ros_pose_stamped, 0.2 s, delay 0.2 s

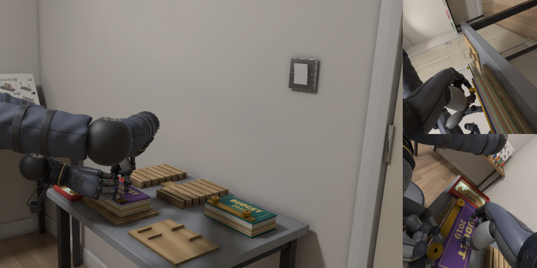R 509 -37 70, 1 0 -100, -16 99 0, 25, tips 15 18 125, 15 73 125, 7 43 75, -10 40 66, -21 39 59. L 466 -108 72, 91 21 -34, -23 97 0, 3, tips 16 -38 122, 15 -69 124, 6 -44 70, -10 -40 62, -21 -40 56. Base. Camera 103 -1150 482, 50 84 -21, 86 -51 4
right_pose: {position: {x: 0.5088, y: -0.0369, z: 0.0696}, orientation: {x: -0.082, y: 0.997, z: -0.001, w: 0.003}}
right_gripper: {position: 0.0250}
right_thumb: {thumb_x: 0.0153, thumb_y: 0.0183, thumb_z: 0.1246}
right_index: {index_x: 0.0150, index_y: 0.0733, index_z: 0.1252}
right_middle: {middle_x: 0.0066, middle_y: 0.0434, middle_z: 0.0745}
right_ring: {ring_x: -0.0096, ring_y: 0.0401, ring_z: 0.0656}
right_little: {little_x: -0.0212, little_y: 0.0391, little_z: 0.0595}
left_pose: {position: {x: 0.4664, y: -0.1080, z: 0.0724}, orientation: {x: -0.093, y: 0.814, z: 0.067, w: 0.569}}
left_gripper: {position: 0.0031}
left_thumb: {thumb_x: 0.0160, thumb_y: -0.0384, thumb_z: 0.1218}
left_index: {index_x: 0.0148, index_y: -0.0693, index_z: 0.1243}
left_middle: {middle_x: 0.0063, middle_y: -0.0436, middle_z: 0.0701}
left_ring: {ring_x: -0.0096, ring_y: -0.0399, ring_z: 0.0618}
left_little: {little_x: -0.0208, little_y: -0.0396, little_z: 0.0562}
base: {forward: 0.0000, left: 0.0000, turn_left: 0.000}

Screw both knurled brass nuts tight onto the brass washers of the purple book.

right_pose: {position: {x: 0.5091, y: -0.0381, z: 0.0624}, orientation: {x: -0.082, y: 0.997, z: 0.000, w: 0.002}}
right_gripper: {position: 0.0255}
right_thumb: {thumb_x: 0.0152, thumb_y: 0.0198, thumb_z: 0.1245}
right_index: {index_x: 0.0147, index_y: 0.0779, index_z: 0.1260}
right_middle: {middle_x: 0.0066, middle_y: 0.0434, middle_z: 0.0746}
right_ring: {ring_x: -0.0097, ring_y: 0.0402, ring_z: 0.0654}
right_little: {little_x: -0.0209, little_y: 0.0393, little_z: 0.0592}
left_pose: {position: {x: 0.4666, y: -0.1112, z: 0.0723}, orientation: {x: -0.027, y: 0.821, z: 0.016, w: 0.571}}
left_gripper: {position: 0.0000}
left_thumb: {thumb_x: 0.0230, thumb_y: -0.0836, thumb_z: 0.0897}
left_index: {index_x: 0.0298, index_y: -0.0103, index_z: 0.0803}
left_middle: {middle_x: 0.0063, middle_y: -0.0436, middle_z: 0.0652}
left_ring: {ring_x: -0.0096, ring_y: -0.0408, ring_z: 0.0571}
left_little: {little_x: -0.0211, little_y: -0.0407, little_z: 0.0529}
